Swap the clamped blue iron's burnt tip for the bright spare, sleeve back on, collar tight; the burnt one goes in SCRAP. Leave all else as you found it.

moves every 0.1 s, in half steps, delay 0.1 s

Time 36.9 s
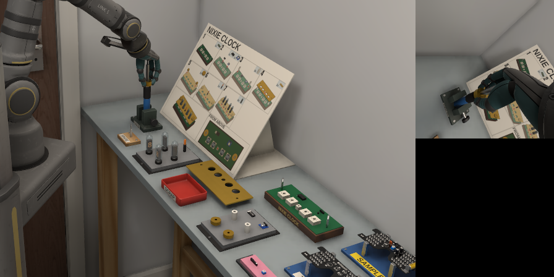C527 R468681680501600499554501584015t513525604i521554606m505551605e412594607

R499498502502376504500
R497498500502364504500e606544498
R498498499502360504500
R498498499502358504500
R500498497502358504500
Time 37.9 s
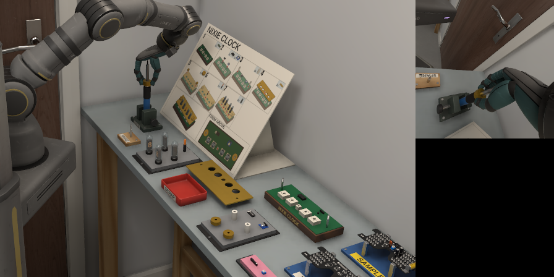C527 R468681681500600501403500526016t512524604i521553606m505552605e446618617

R502500497497426500500
R502500497498458499500
R502500497500482500500
hold
hold
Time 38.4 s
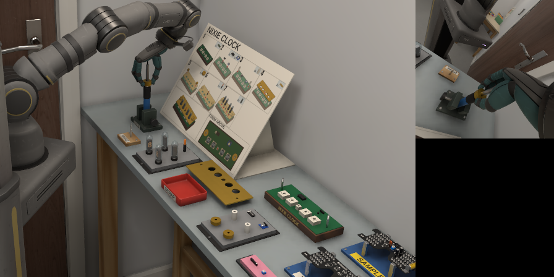C527 R468681681500600500404500473016t511524604i521553606m505552605e446628628

R502498497500510500500t502510498i498493498m500494498
R502498497500520500500t501504499i499497499m500497499
R502500497500542500500t500499500i500501500m500501500
R504500498500562500500
R501500498500592500500t501498500i500502500m500501500
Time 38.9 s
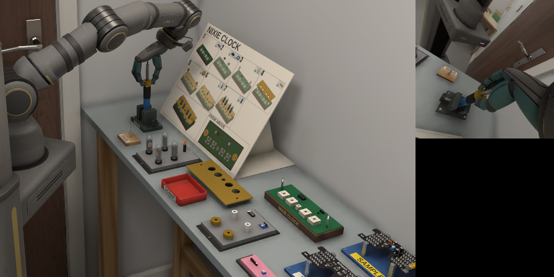C527 R468681681499600500402499481017t510523604i520553606m505553606e446627627

R500498500500616500500t501498500i500503500m500501500
R500498500500632500500t501496500i500505500m500504499
R502498501500638500500i500505500m500506499
R500498500500640500500t501498500m500506499
R501500498500642500500m500503500
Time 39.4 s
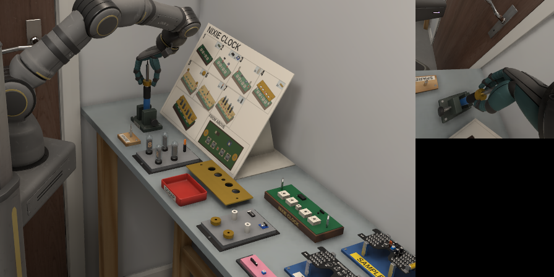C527 R468681681500600500416500555026t511520604i520559606m505558605e443612612

R501500498500640500500
R501500498500638500500m500499500
R501500498500634500500
R501500498500628500500
R501500498501612498500t501500500
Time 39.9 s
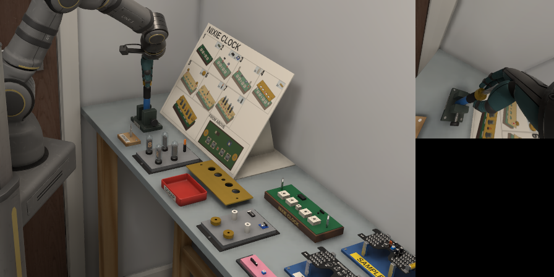C527 R468681681500600499501501600029t512519604i520560606m505561605e423597605

R502498501501596498500
R500496503501582498500
R499498504503578500500e451498526
R499498504503578500500
R500498503501582498500
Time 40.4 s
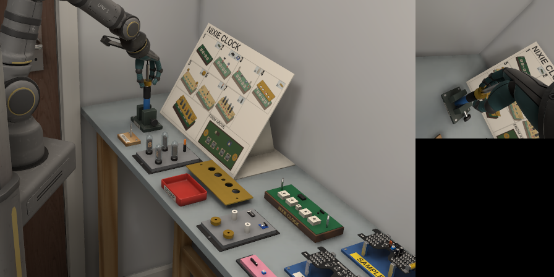C527 R468682680499600499566501575029t513519604i520560606m505561605e410594608

R503496502500588497500
R506496502500600497500
R506498502500616497500e477522572
R503498502500630497500
R500498503498634499500
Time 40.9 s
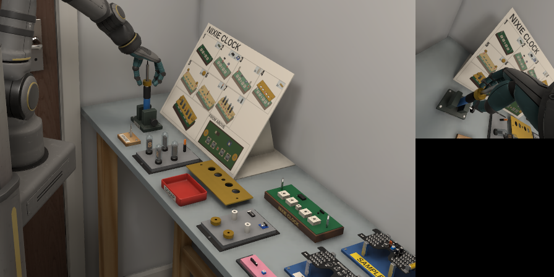C527 R468681680499600500598501520029t513519604i520560606m505561605e404596616

R499500502498616499500
R497502500500588500500
R497502500500552500500
R498500499500526500500
hold
